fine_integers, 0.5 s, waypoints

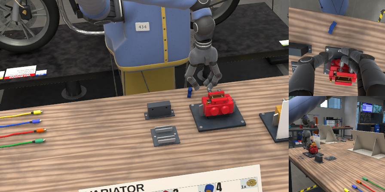R 592 118 102, -1 0 -100, -5 100 0, 24, tips 0 -23 176, 15 21 178, -15 25 179. Camera 1875 -271 1034, -80 10 -59, 16 99 -6
59186,11831,10236,794,-31339,-63,2351,0,-2286,17649,1517,2119,17800,-1517,2511,17858

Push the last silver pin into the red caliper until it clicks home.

61706,11665,10069,-380,-31438,-64,2076,0,-2298,17647,1517,2087,17821,-1517,1816,17709
